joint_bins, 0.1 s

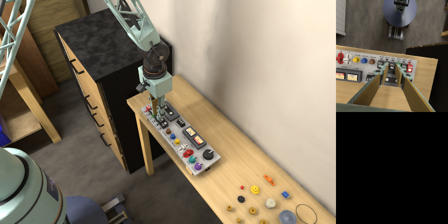R joints 1 35 122 0 23 -2, 663 -6 86, 0 0 -100, -3 100 0, 28. Torso joints 164. Base. Camera 331 -625 947, 33 54 -78, 84 -55 -2

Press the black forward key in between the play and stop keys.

128 128 128 128 128 128 0 128 128 128 128
